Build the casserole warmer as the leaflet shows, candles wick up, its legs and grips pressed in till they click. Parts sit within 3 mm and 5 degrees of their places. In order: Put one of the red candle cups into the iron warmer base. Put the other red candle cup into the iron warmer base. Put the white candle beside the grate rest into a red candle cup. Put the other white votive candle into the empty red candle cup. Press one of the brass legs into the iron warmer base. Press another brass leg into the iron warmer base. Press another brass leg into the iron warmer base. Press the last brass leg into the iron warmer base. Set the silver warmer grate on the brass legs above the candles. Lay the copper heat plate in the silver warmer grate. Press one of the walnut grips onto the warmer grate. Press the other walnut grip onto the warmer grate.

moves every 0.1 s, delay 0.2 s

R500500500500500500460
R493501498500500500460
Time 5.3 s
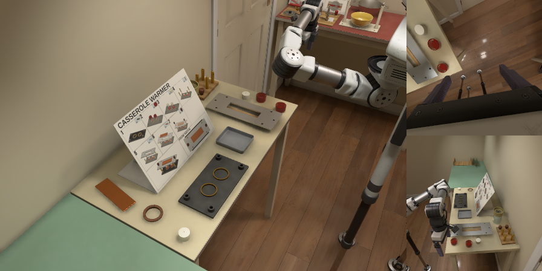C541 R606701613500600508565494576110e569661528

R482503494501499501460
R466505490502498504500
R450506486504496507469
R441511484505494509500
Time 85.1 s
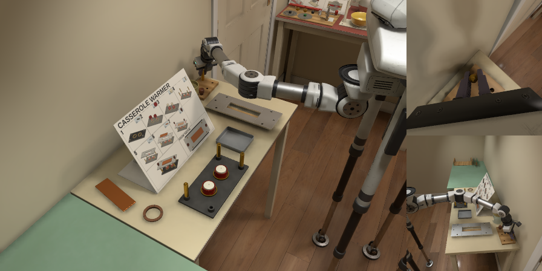C541 R492743640481590539590500543015e539688535

R501459489
R501450477
R501452461
R503460450
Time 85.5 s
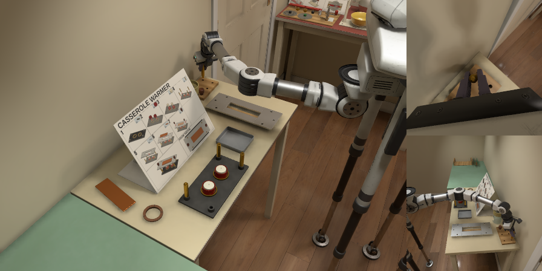C541 R492731637482590539591500542015e538680530

R502470441
R502477438
R502482436500499499500
R503486435499498499500
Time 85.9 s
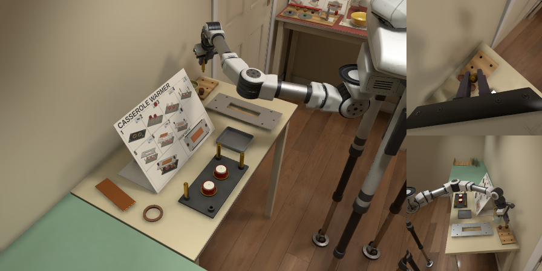C541 R493715616481590540590500543015e536673506

R502489433499493499500e511497441
R501492433500489499500
R500494433500485500500
R501495432499482500500
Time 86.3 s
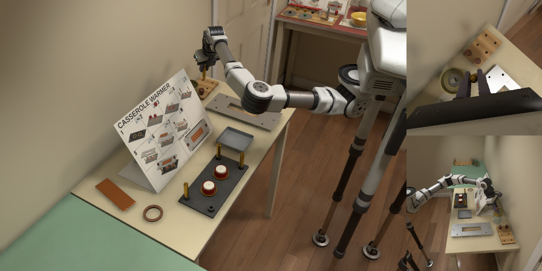C541 R494708588479590538587500549015e541671480

R501497432499481499500
R501499432500481499500
R500501432500481500500
R501501431500481500500
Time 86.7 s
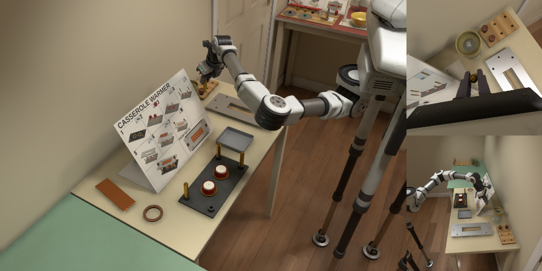C541 R495706560470590531572500569015e553669458

R501502432500481500500
R501503432500481500500e536504464
R501505432500481499500
R501506432500481499500
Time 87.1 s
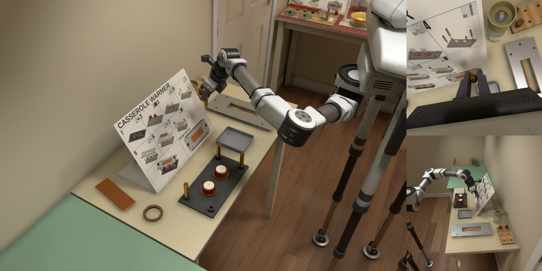C541 R495707527461590521547500588015e568669441

R501507433500481500500
R502508433499481500500
R502509433499481500500
R502510433500482500500
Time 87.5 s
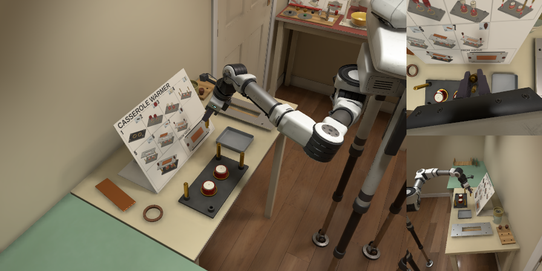C541 R496710498457590509520500598015e585671429

R502512433500482500500
R502514433500481500500
R502516434500481500500
R502518436500481500500
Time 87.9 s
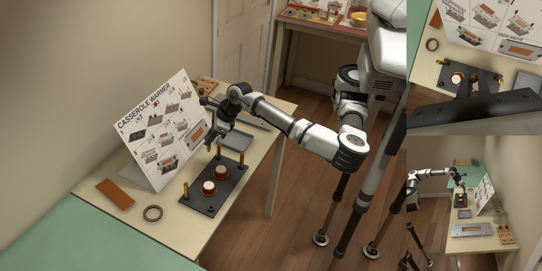C541 R498715473456590499496499600015e599674423

R502523438500484500500
R502527442499487500500
R502529456499492500500
R501527473500496500500
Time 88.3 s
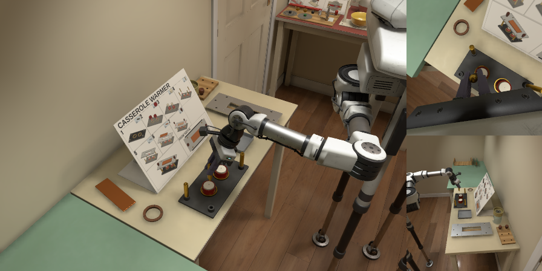C541 R499725442458590487469499595015e608679420

R501518487
R500508496
hold
R500500500
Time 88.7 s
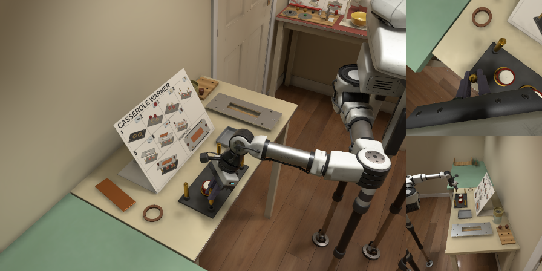C541 R499734435459590486466499594015e611683419

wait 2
R500504500
R500508500
R500509501
R500508501
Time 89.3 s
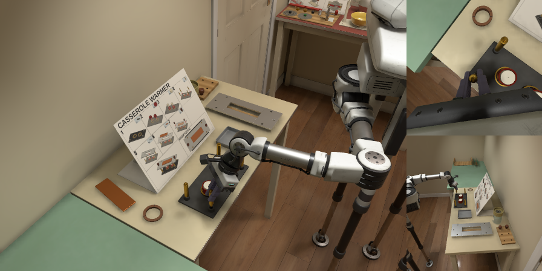C541 R499735435459590486466499594015e610684419

R500507500
R500507500
R500508500
R501508500
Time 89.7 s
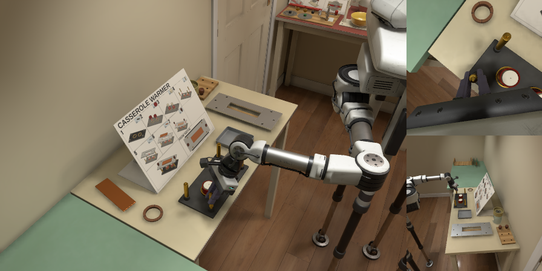C541 R499739435459590486466499594015e610686419

R501509500
R500511500
R500512500500500499500
R500510500
